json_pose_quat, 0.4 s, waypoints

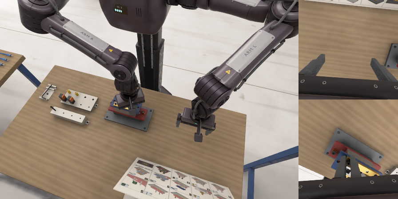R 405 88 150, 0 0 -100, 59 -81 0, 9. L 423 361 172, 0 0 -100, 1 -100 0, 110. Base. Camera 709 287 857, -46 -18 -87, -31 95 -3
{"right": {"position": [0.405, 0.088, 0.150], "rotation": [0.001, 0.951, 0.310, 0.000], "gripper": 0.009}, "left": {"position": [0.423, 0.361, 0.172], "rotation": [0.000, 1.000, 0.003, 0.000], "gripper": 0.110}, "base": [0.000, 0.000, 0.000]}

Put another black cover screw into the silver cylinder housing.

{"right": {"position": [0.406, 0.085, 0.149], "rotation": [0.002, 0.992, 0.127, -0.001], "gripper": 0.000}, "left": {"position": [0.423, 0.362, 0.172]}}
